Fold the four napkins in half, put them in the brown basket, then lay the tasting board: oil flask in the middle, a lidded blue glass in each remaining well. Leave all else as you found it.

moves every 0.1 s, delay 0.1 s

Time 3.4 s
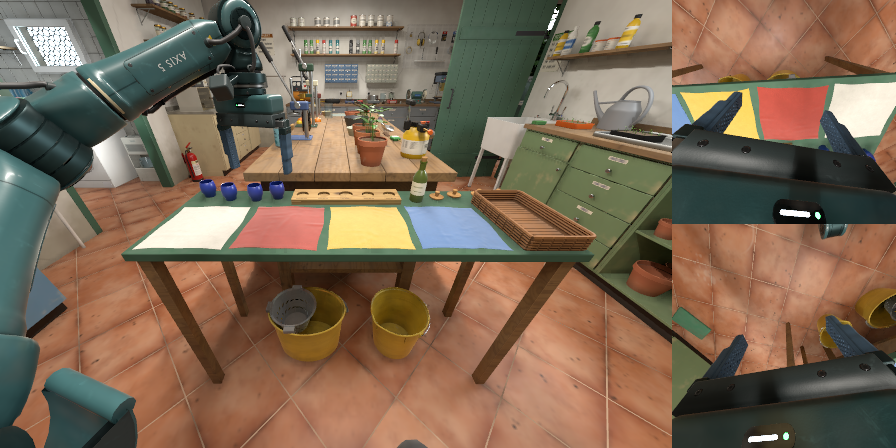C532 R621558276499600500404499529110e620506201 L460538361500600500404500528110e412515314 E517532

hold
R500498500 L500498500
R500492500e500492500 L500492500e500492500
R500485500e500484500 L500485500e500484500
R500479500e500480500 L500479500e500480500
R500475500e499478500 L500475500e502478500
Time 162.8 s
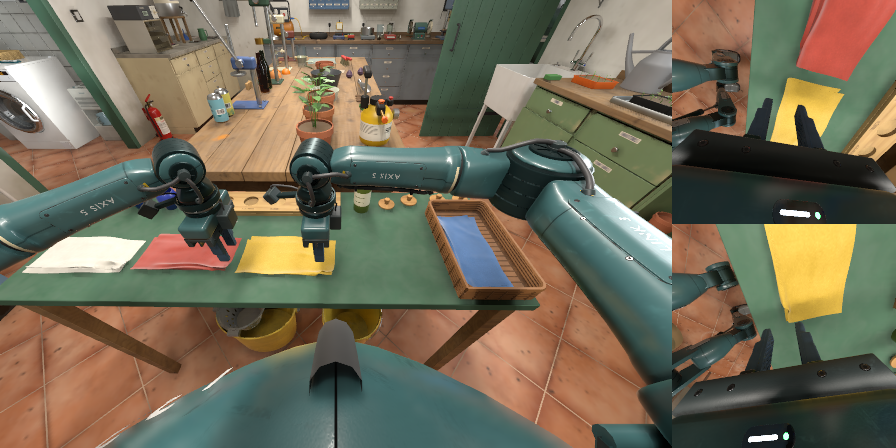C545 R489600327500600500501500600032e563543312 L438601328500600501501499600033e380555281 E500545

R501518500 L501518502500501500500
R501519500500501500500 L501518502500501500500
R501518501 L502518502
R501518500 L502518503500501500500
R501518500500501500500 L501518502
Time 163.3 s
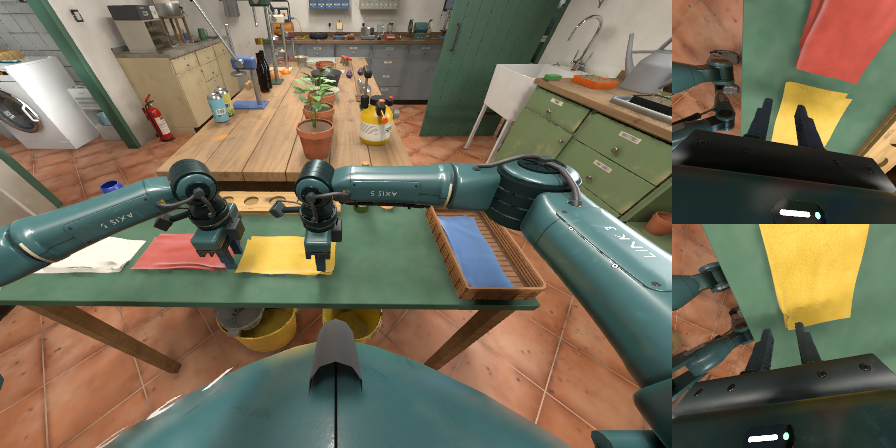C545 R490610328500600500503500600032e563548311 L438611329500600500503500600033e381559281 E500545

R501517500 L501517502500501500500
R501513500 L501514501
R501509501 L501509501
R501505501 L500504501
hold
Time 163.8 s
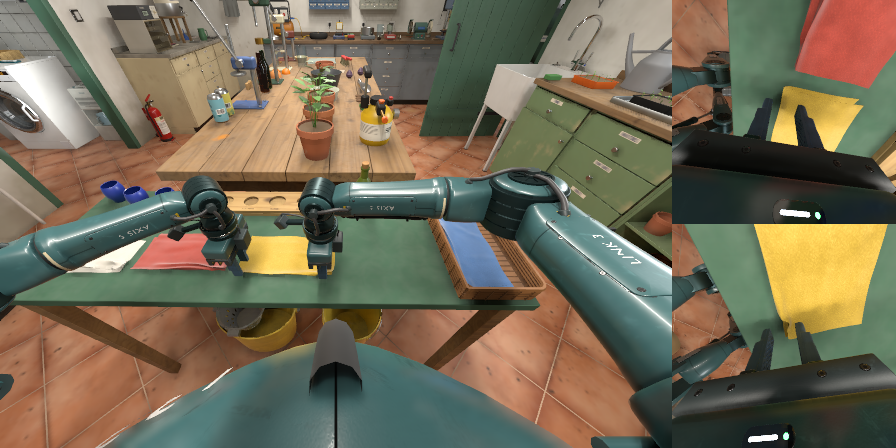C545 R491617328500600500504500600032e563552311 L439618330500600500504500600033e382562281 E500545

hold
hold
R499501500 L500502499
R499504501 L500505499
R500508502 L500507499
R500510501 L501509499
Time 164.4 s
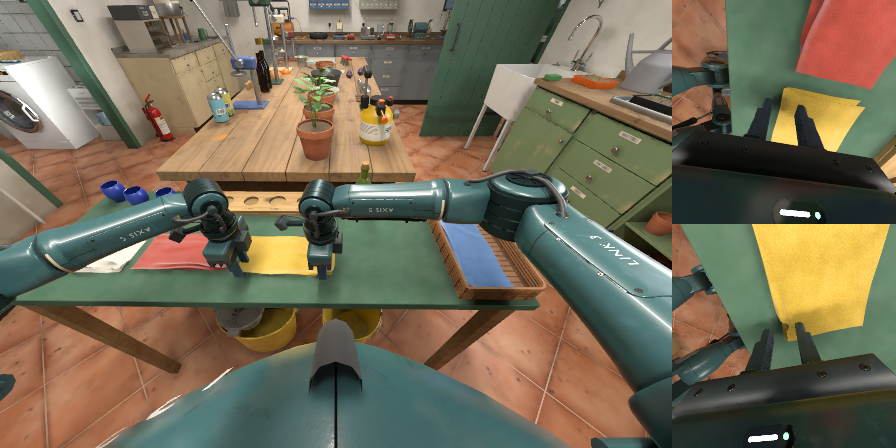C545 R491619328500600500504500600032e563553311 L439620330500600500504500600033e382562281 E500545

R500509500 L501509500
R500506500 L500506500
R500504500 L499504500
R500503500 L500503500
R500502500 L500503500
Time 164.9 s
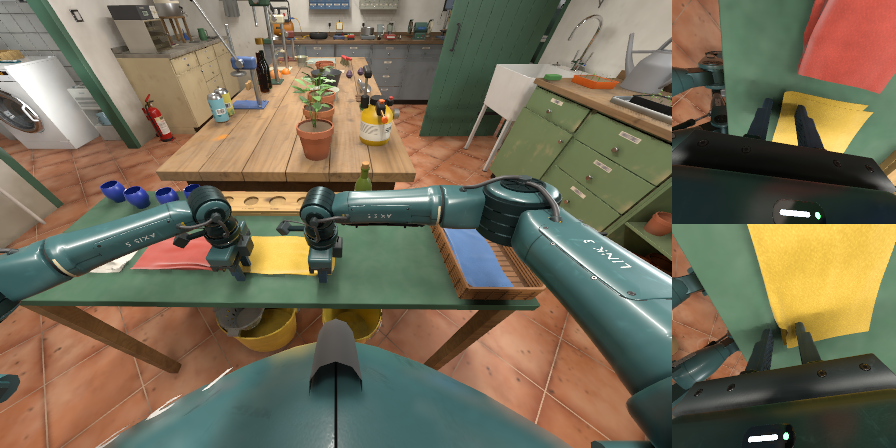C545 R490622329500600500504500600032e562554311 L439623330500600500504500600033e383564281 E500545

R500502500 L500503500
R500503500 L500503500
R500504500
hold
R500503500
R500503500499500500496 L500503500499500499496
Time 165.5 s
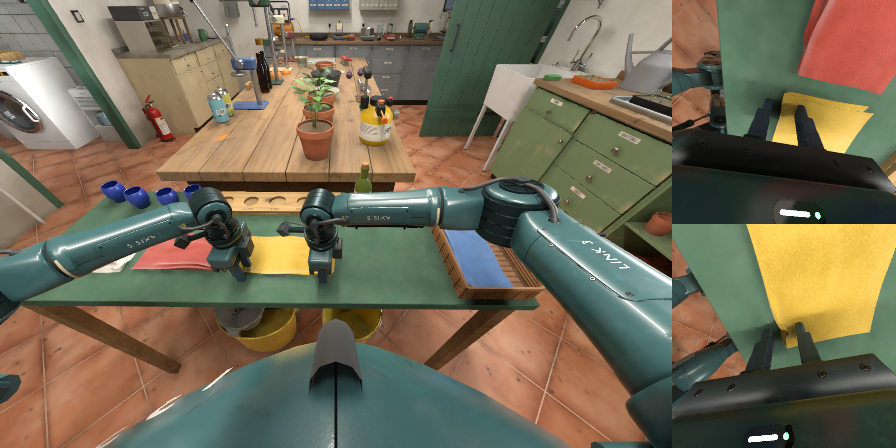C545 R490623329500600501504499600032e562555311 L439624330499600501504499600032e383564281 E500545

R500503501 L500503501
R500502502500500500493 L500503501499500500495
R500502502 L500503502
R500502502499500500496 L500503501499500500496
R500503502 L500503502
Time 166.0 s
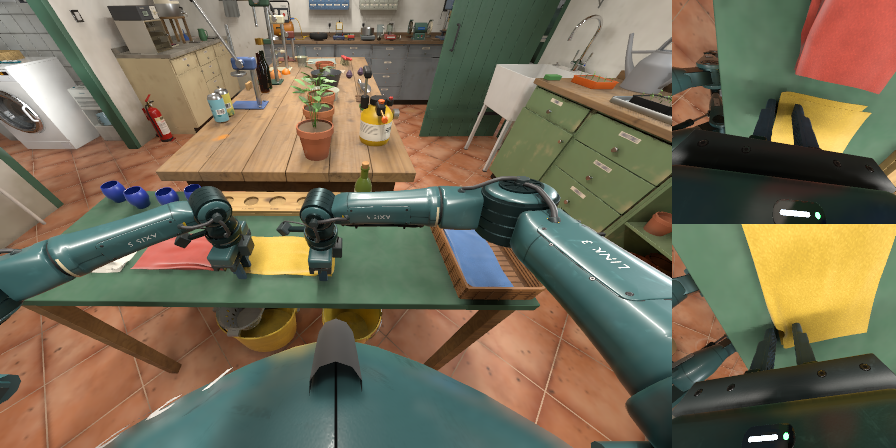C545 R490623330500600501504499600021e562554311 L439624331500600501504499600021e383564282 E500545

R500503502499500500494 L500503502499500500493
R500503503 L500503502
R500502502500500500497 L500503501499501500497
L500503502
R501503502499500500494 L500503503500500500494
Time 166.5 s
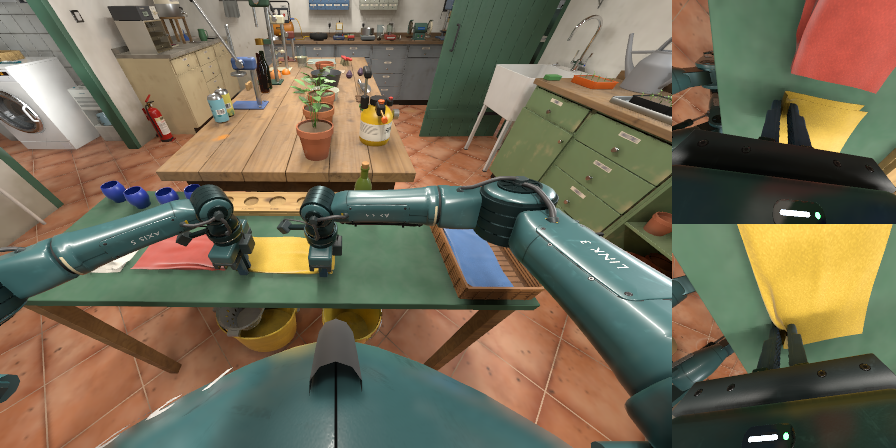C545 R490623331500600501504499600011e561554311 L439624332500600500505500600011e384564282 E500545

R501503503499500500494 L500503503500500500495
R501503504 L500503504
R501503505 L500503504
L500502504
hold
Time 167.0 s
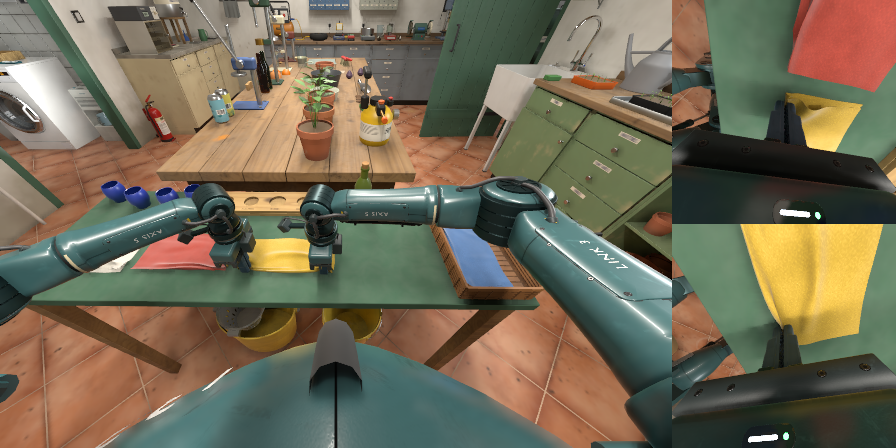C545 R490623332500600499504501600003e561555311 L439624333500600500505500600003e384564283 E500545

L499503502
hold
R501502503
hold
R501503502
R501503502
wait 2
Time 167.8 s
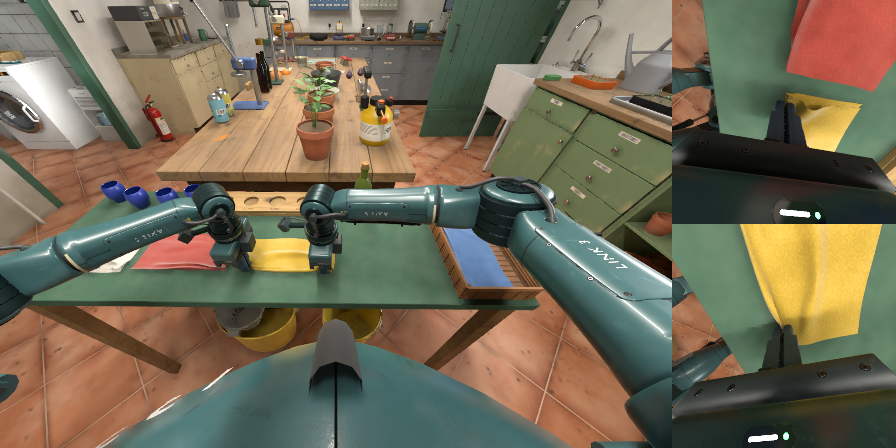C545 R490623332500600499504501600003e561555311 L439624333500600500505500600003e384564283 E500545

R501501502 L499501502
R501499503 L499498503
R501495504 L500494503
R501490503 L500490503500500500495
R500486503 L500487504
R500484504 L500484504
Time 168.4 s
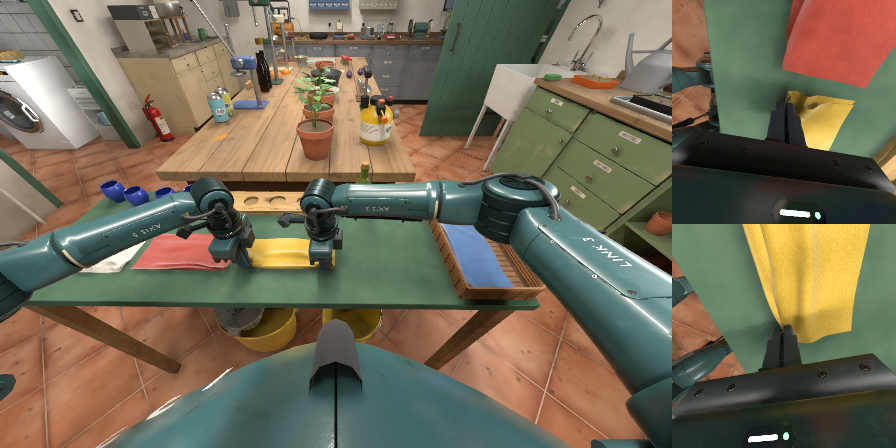C545 R491619333500600500504500600002e561552311 L439620335500600500505500600002e385563284 E500545

R500483506 L500483505
R501482506 L500482506
R500481506 L500481506
R500481508 L500481507500499500500
R500482509 L500482508
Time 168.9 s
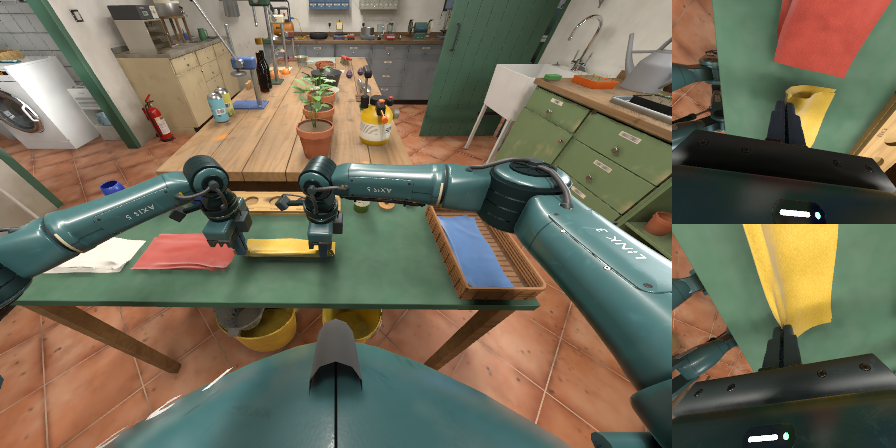C545 R491609337500600500504500600002e561547312 L439610338500600500504500600002e385559286 E500545

R500483510500499500500 L500483510
R500483511 L500483510500499500500
R500483512 L500483511
R500483512501499500500 L500483511501499500500
R500484511 L500483511501499500500
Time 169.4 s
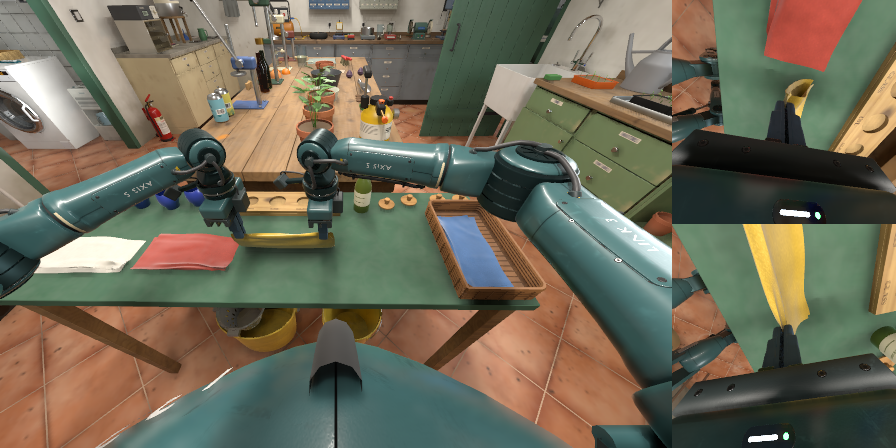C545 R491599343500600500503500600002e559542312 L439600344500600500502500600002e388556290 E500545

R500483510 L500483509500499500500
R500483509500499500500 L500483509500499500500
R501482508 L500483507
R500481507 L500481506
R500481505 L500481505
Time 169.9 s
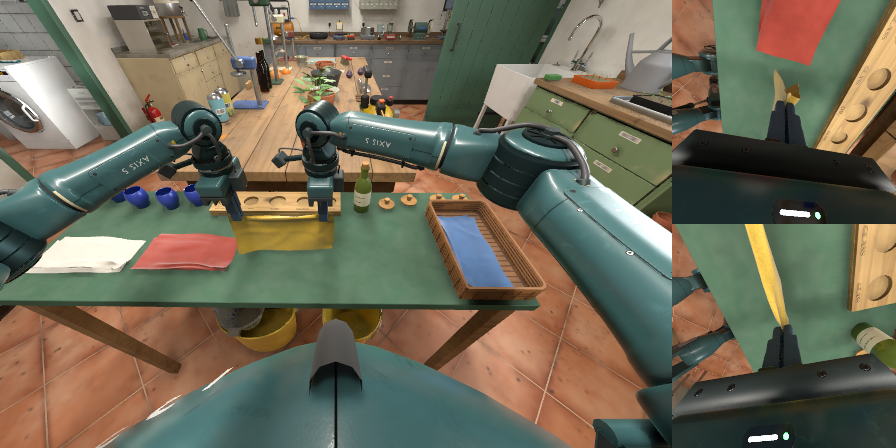C545 R491589348500600500502500600002e557537312 L439590348500600500501500600002e391552293 E500545

R500482504 L500481504e501484504
R500483504 L500483503e500482503
R500483503 L499484503e501485503
R500486502 L500486502e501489502
R500489501 L500488501e501492501
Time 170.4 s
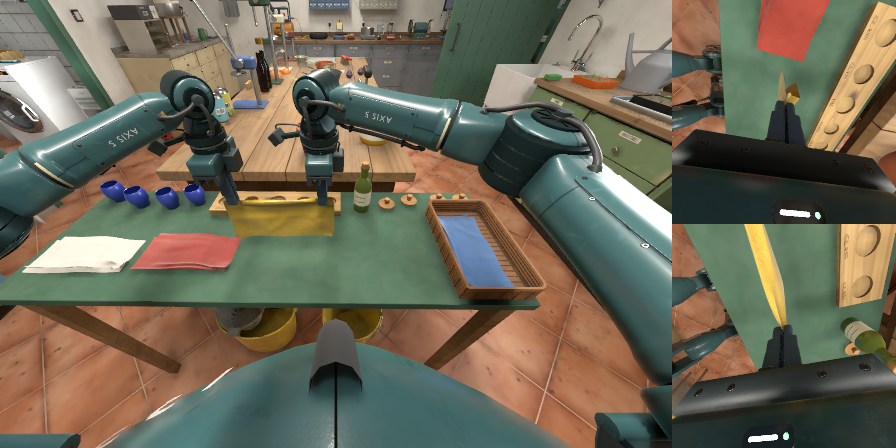C545 R491579349500600500502500600002e556532312 L439580350500600500501500600002e391544295 E500545

R500492501 L500492501e500493500
R500495501 L500496501e499491500
hold
hold
hold
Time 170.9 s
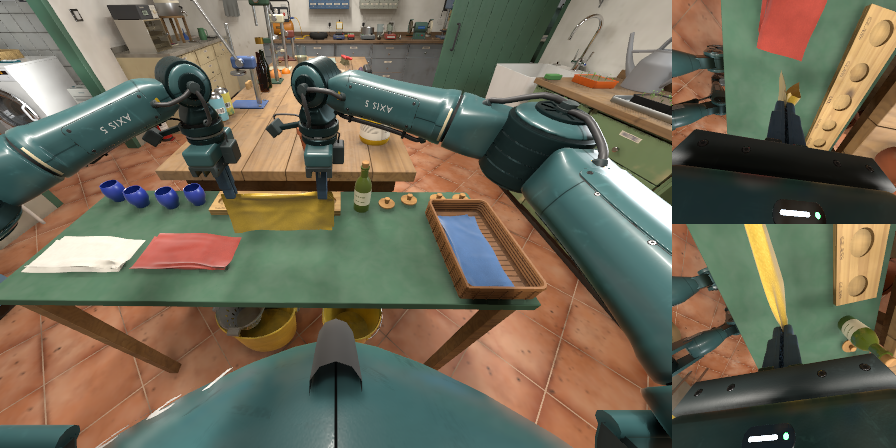C545 R491577350500600500501500600002e555531312 L439578350500600500501500600002e391540295 E500545

hold
hold
hold
hold
hold
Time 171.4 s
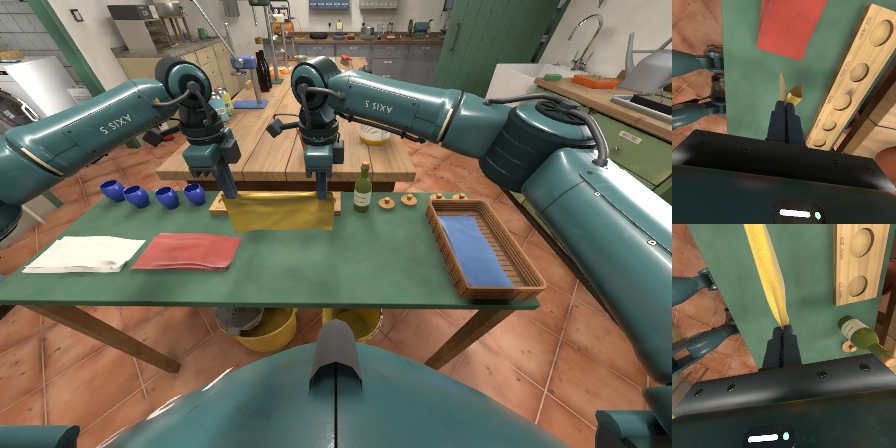C545 R491577350500600501501499600002e555531312 L439578350500600500501500600002e391540295 E500545

hold
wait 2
B501499499
B502496497
R501500500 B503492495
B504488492
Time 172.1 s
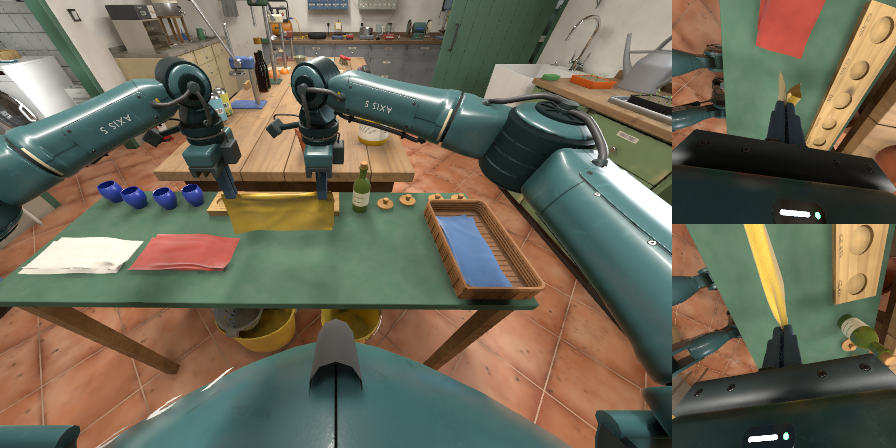C545 R491577349500600500501500600002e556531312 L439578350500600500501500600002e391541295 E500545

B506484489
B508480487
B509477485
B510474483
B511471480
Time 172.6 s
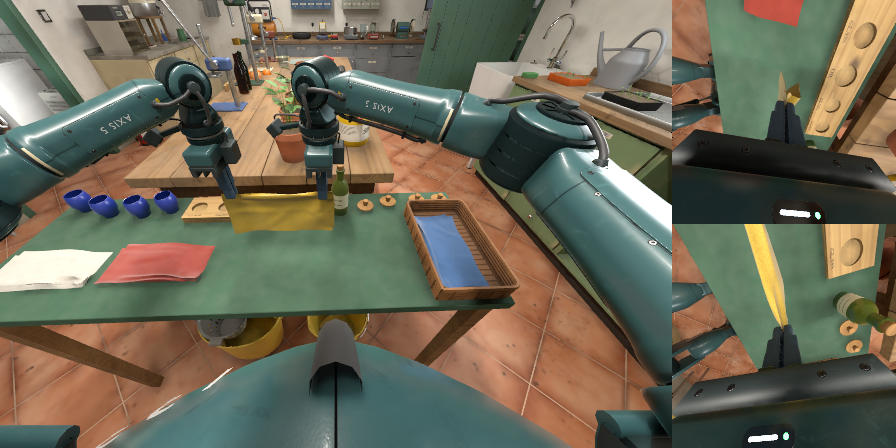C545 R491577350500600501501499600002e556531312 L439578350500600500501500600002e391541295 E500545

B512469479
B513466477
B513464476
B513463475
B514463475
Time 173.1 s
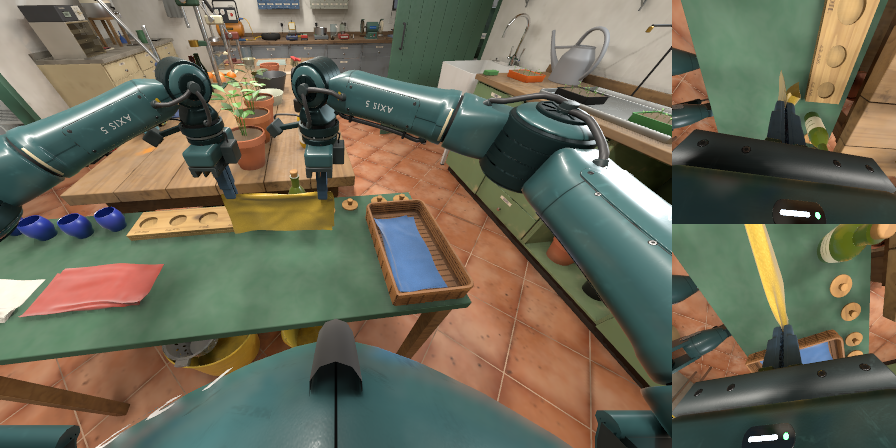C545 R491577349500600500501500600002e556531312 L439578350500600500501500600002e391540295 E500545

B514463475
B514462475
B514463475
B514464476
B513466477
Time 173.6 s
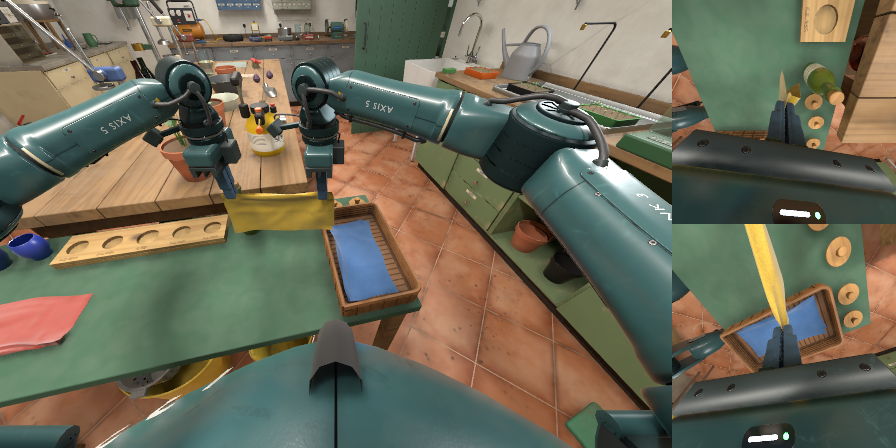C545 R491577349500600500501500600002e556531312 L439578350500600500501500600002e391540295 E500545

B512467478
B511469479
B511472481
B510475483
B508479485
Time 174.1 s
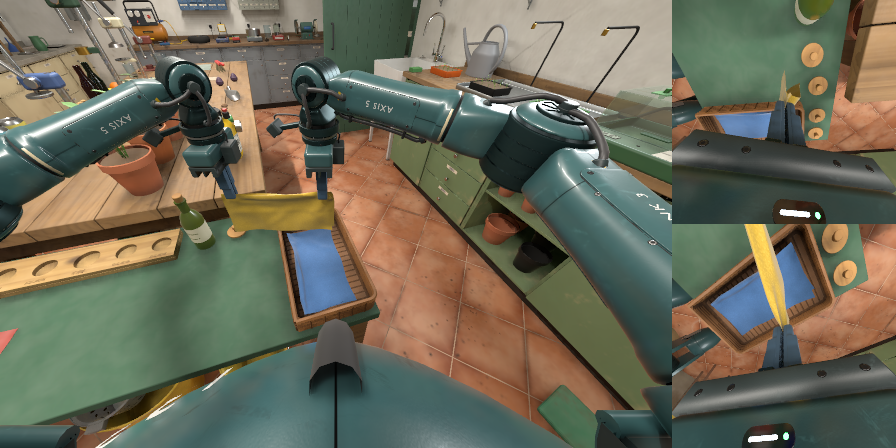C545 R491577349500600500501500600002e556531312 L439578350500600500501500600002e391540295 E500545

B507482488
B506486491
B504489493
B502493495
hold
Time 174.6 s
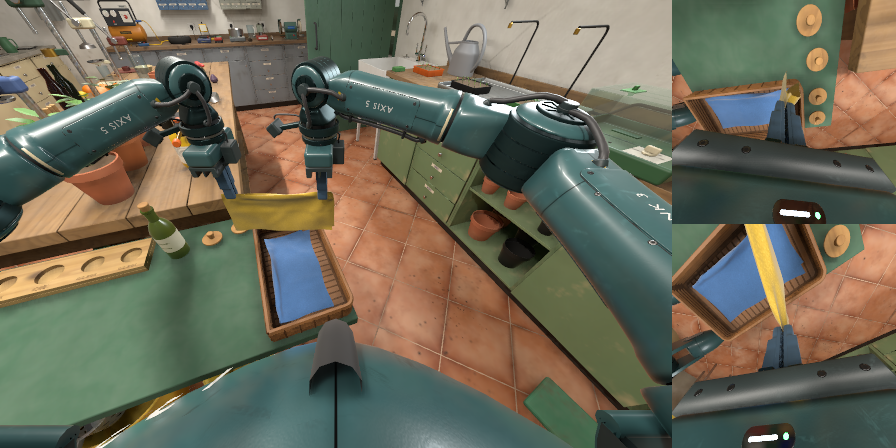C545 R491577349500600500501500600002e555531312 L439578350500600500501500600002e391540295 E500545

hold
L499500500
hold
hold
hold
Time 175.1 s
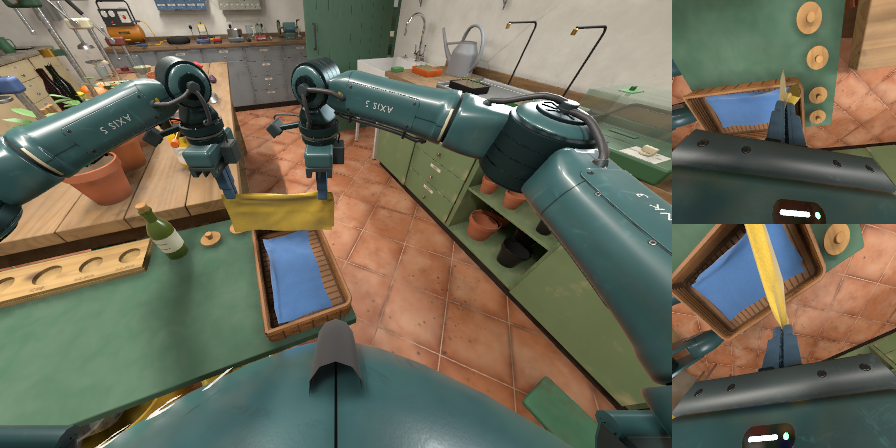C545 R491577349500600500501500600002e556531312 L439578350500600500501500600002e391540295 E500545

hold
hold
hold
hold
hold
hold
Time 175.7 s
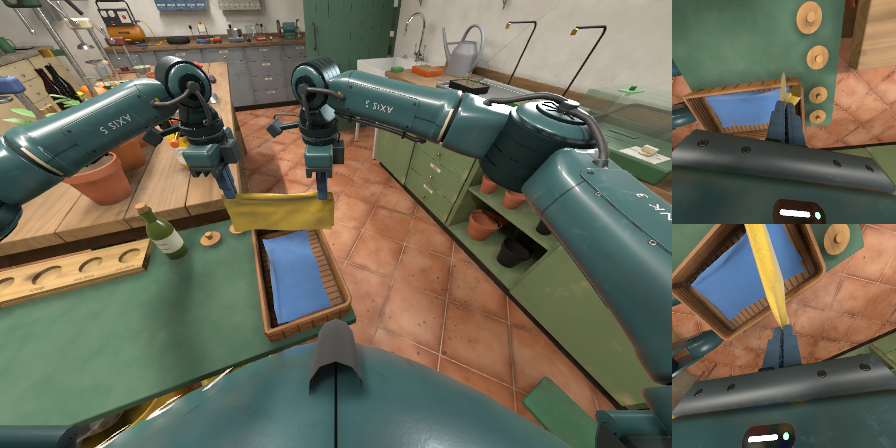C545 R491577349500600500501500600002e556531312 L439578350500600500501500600002e391540295 E500545

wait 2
R502500499500501500500 L502500501500502500500
R504500497500503500500 L504500503500503500500
R508500495500506500500 L508500505500506501500
R511500493500508500500 L512500507500508501500
R514500491500510500500 L516500510500511500500
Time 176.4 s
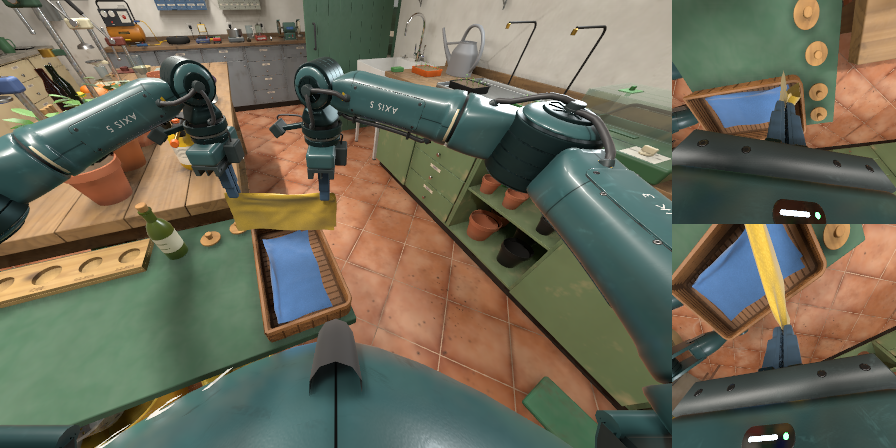C545 R493577348500600501508499600002e560531312 L442578352500600500508500600002e395540298 E500545

R516500489500512500500 L519500512501513500500
R516499488499514500500 L521499512501514500500
R516499487499515500500 L523499512500514500500
R515500487500515500500 L523500512500514500500
R514500487500515500500 L524500511501515500500
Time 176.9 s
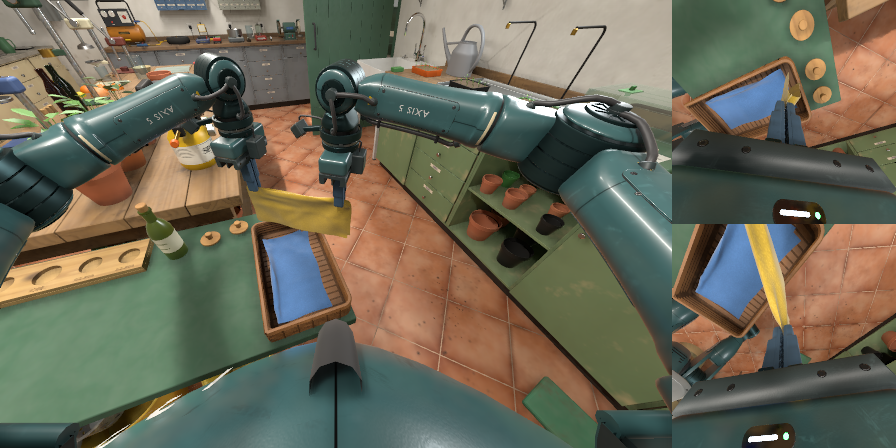C545 R502577341500600500533500594002e571531310 L453578358500600500533500595002e406539305 E500545

R513500487500514499500 L523500510501515499500
R512500487500514499500 L523500510501514499500
R510500488500514500500 L523500509501514500500
R509499488500514500500 L523500508501514500500
R508499488500513500500 L523500508500514500500
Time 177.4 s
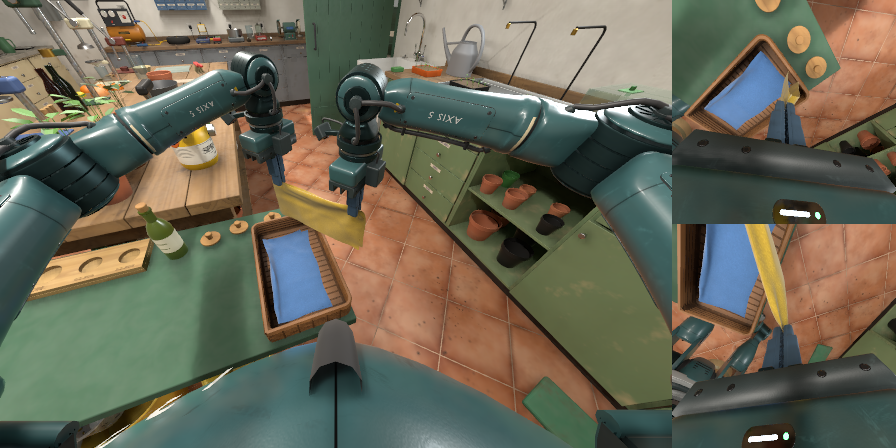C545 R509577334500600501559499580002e579531308 L467578364500600501559499580002e417538309 E500545

R507500488500513500500 L523500507500513500500
R506500488500513499500 L522500505501513499500
R505500488500513499500 L521500505501513499500
R504500488500513500500 L521500504501513500500
R504501489500513500500 L522501503501513500500
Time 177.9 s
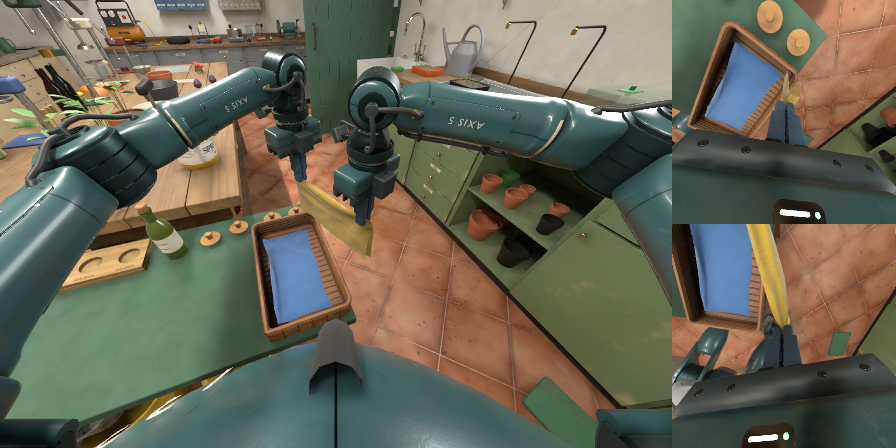C545 R512577328501600501576498565002e583530307 L478578367501600501576498565002e430537312 E500545

R503502488500514499500 L523502502501514499500
R501502488500514499500 L523502501501514498500
R501503489500512499500 L520503500501512498500
R500504490501511498500 L517504500501511499500
R499505493501509498500 L513505500501509499500
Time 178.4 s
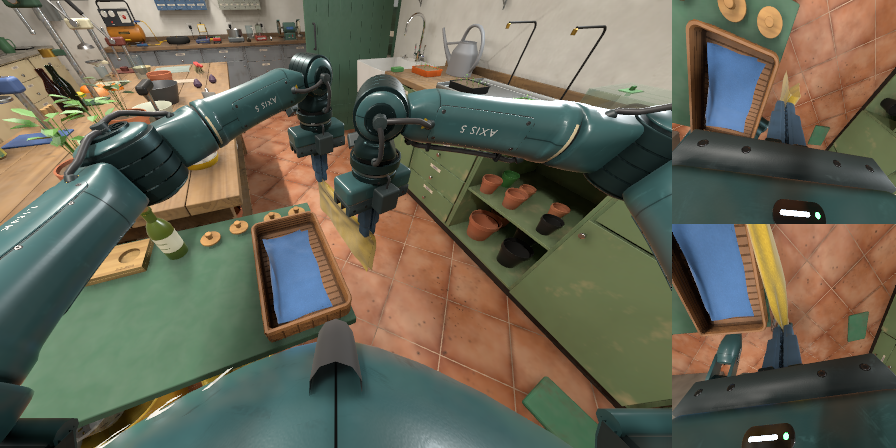C545 R513578321503600502590496544002e584530306 L490579368504600502590496544002e438537313 E500545

R498506496500506499500 L509506500501506499500
R497509498500504499500 L504509501500504499500
R496511498500503499500 L501512501500503499500
R496512498 L499512500501502499500
R497511499500501499500 L498510499501501499500
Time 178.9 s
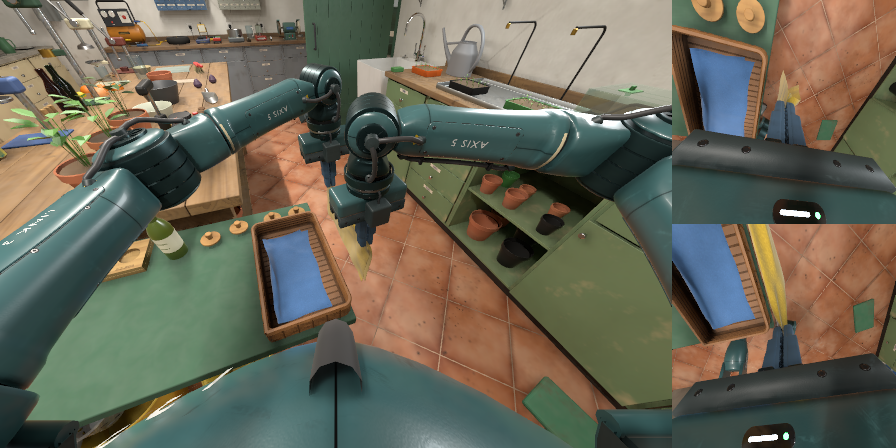C545 R511582319506600502594494535002e582532307 L494584368506600502594494535002e439539313 E500545

R498509499 L499508499
R499505499 L499506500
R499502499
hold
R500500500
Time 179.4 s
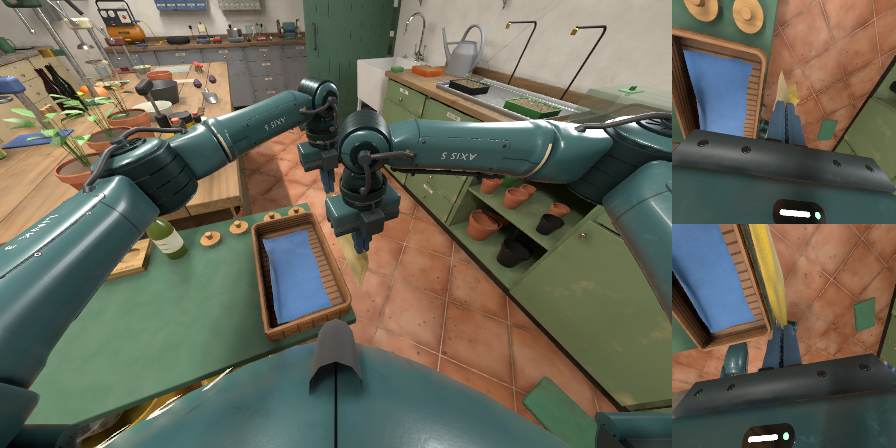C545 R510586319507600502594493534002e581533308 L493587367506600503594493534002e437541313 E500545

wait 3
R499501499 L499500500
R497502499501500500500 L497501499500501499500
R494503498 L494503498
R492504497 L492504497500500499500
R490505496500501499500 L490505496500500499500
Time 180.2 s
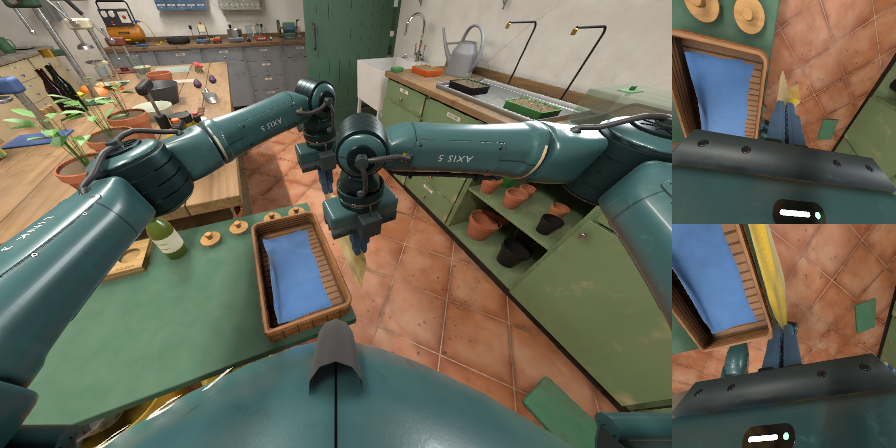C545 R509587319507600503594493534002e579534308 L491588367507600503594492533002e434542313 E500545

R488506495500500498500 L488506496500500499500
R487506495501500498500 L487506496500500498500
R487506495 L487506495501500498500
R486507495501500499500 L486507495501500498500
R486507495500500498500 L486507495
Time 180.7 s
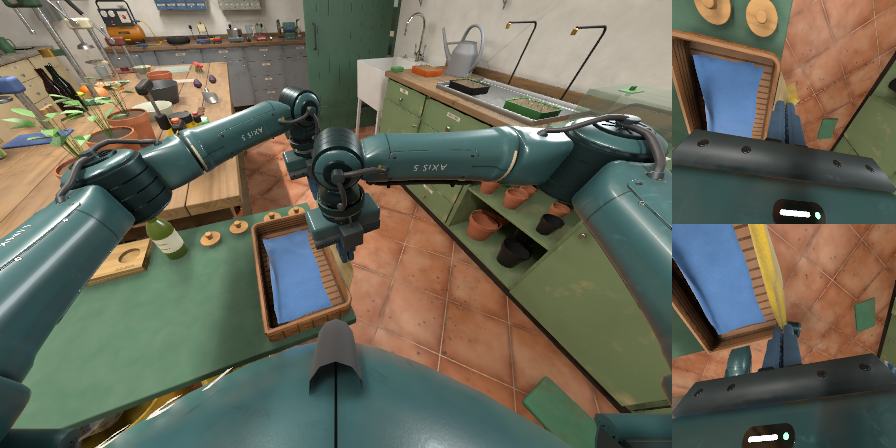C545 R502590316509599504594490534002e571535311 L484591364510599504594489534002e424545311 E500545

R486506495500500498500 L486506495500500498500
R487506494501500498500e482497502 L486506495501500498500
R487506495501500498500e482498502 L486507495501500498500
R486505495501500498500 L486506496501500498500
R486506495501500498500 L487505496501500498500
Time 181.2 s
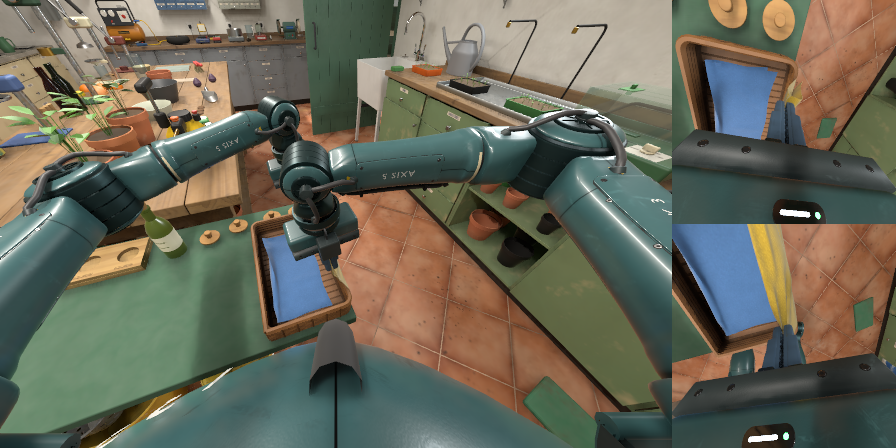C545 R494593313514599505593486533002e561534312 L477594362514599505593485534002e414548307 E500545

R486507494501500498500 L487507495500500498500
R487506495501500498500 L486507495501500497500
R487507495501500498500 L486507495501500497500
R487508495501500497500 L487507496501500497500
R487508495501500497500 L488508496
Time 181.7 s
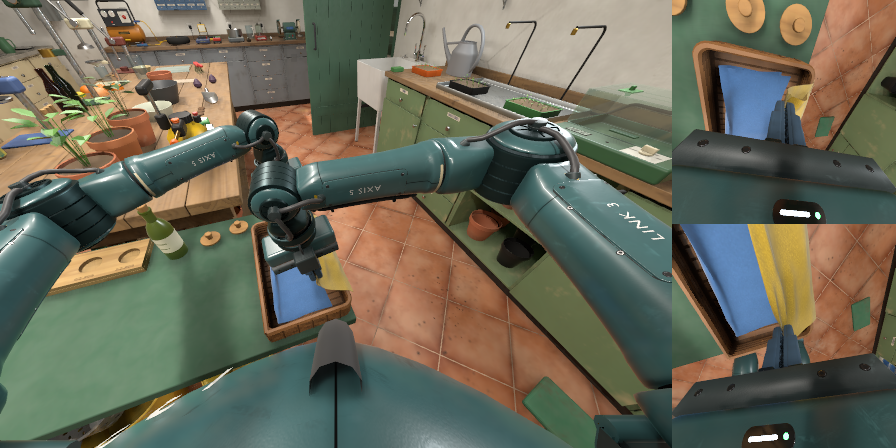C545 R487597311518598507592481533002e550536312 L469598359519598506592480533002e405552303 E500545

R487508495501500498500 L487508496501500498500
R488509495501500498500 L487509496501500497500
R488509495500500497500 L488509496501500497500
R488509495500500497500 L488510496501500497500
R489510495501500497500 L488510496501500497500
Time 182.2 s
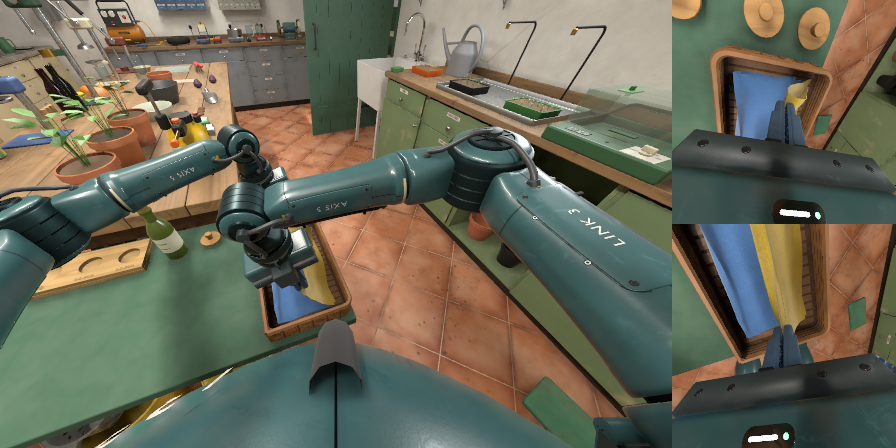C545 R479603308524597508591475533002e540539311 L462604356524597508591475533002e397555297 E500545

R489510496502500497500 L489510496501500497500
R489511496501500497500 L489511497502500497500
R490512496501500498500 L490511497502500497500
R491512496501500498500 L491512497501500498500
R493511497 L492511498501500498500
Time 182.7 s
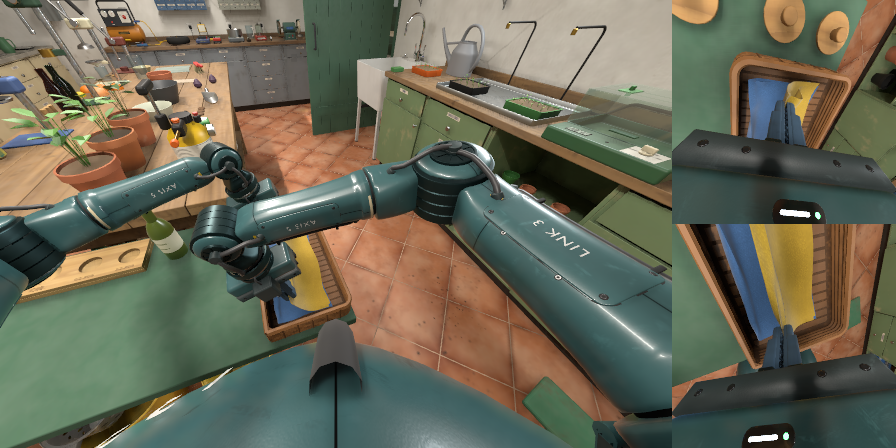C545 R474608306528595511590470532002e531542308 L457609354529595510590469532002e391558292 E500545

R494510497500500499500 L494511498
R496509498 L496509499500500499500
R497507499 L497507499
R499505499500500499500 L498504500
hold
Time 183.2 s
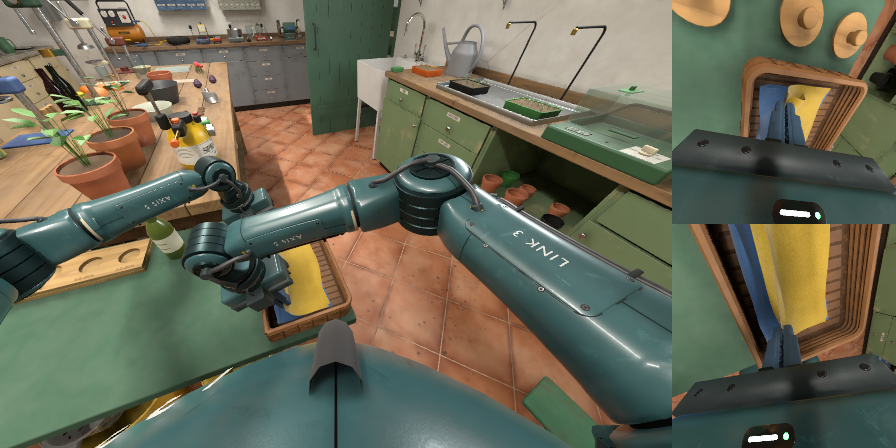C545 R471613305530595511589468532002e527544307 L454614353531595510589468532002e389560290 E500545

hold
hold
hold
R499501499 L499502500
R497503499 L498503500
R497504499 L497504499
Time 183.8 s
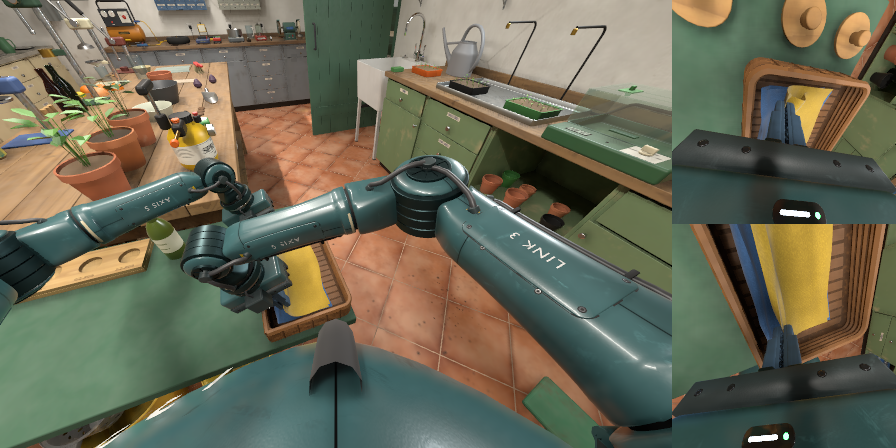C545 R471614305531595511589467532002e526545307 L453615353531595510589468532002e389560290 E500545

R497504498 L496505499
R498504498 L497504499
R498503499 L498502500
hold
R500500500500500500514 L499500500501500500515
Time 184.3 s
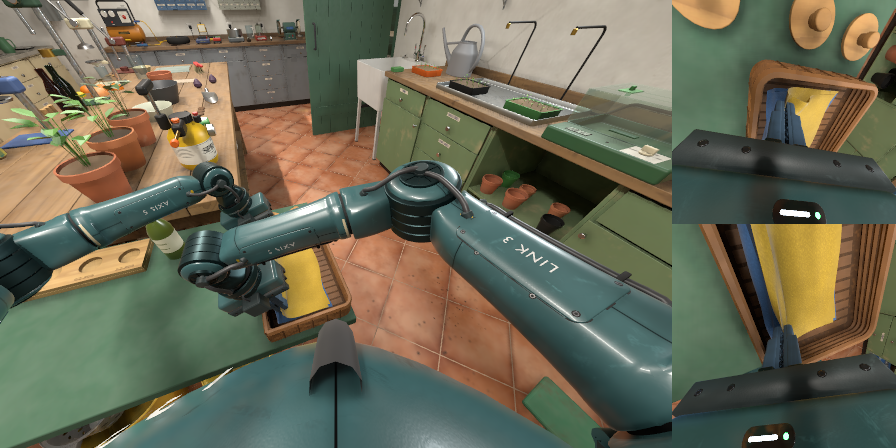C545 R470616304531594511589467532002e525546306 L452617353531595510589468532002e389561289 E500545

L500500500501500500514
hold
hold
L500500500
R499498500500499501500 L499499500
R498496499 L498497500500499500500
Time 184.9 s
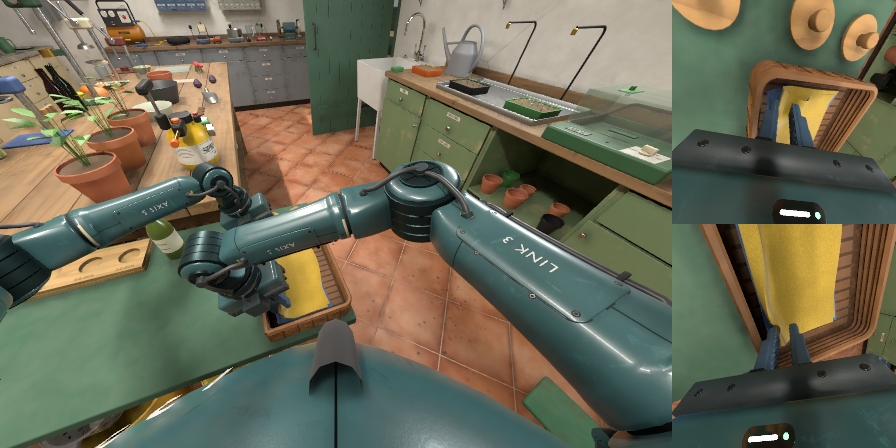C545 R470616304531595511589467532016e525546306 L452617353531595511589468532016e388560288 E500545

R497493499 L497493499
R496490499 L496490498
R495487498 L495488498
R495486498 L495486498
R496485499 L496485498
